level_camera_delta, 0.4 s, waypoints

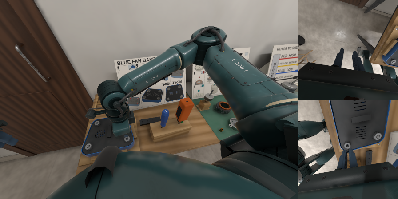R -95 383 186, 0 100 0, -28 0 96, 8. L -502 356 135, -1 100 -1, 98 1 21, 27. Base. Head -19 46. Camera 501, 0 72 70, 100 0 0

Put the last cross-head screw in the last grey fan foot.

R500510498500500500492 L500501500502499500500 B500500500 E501500
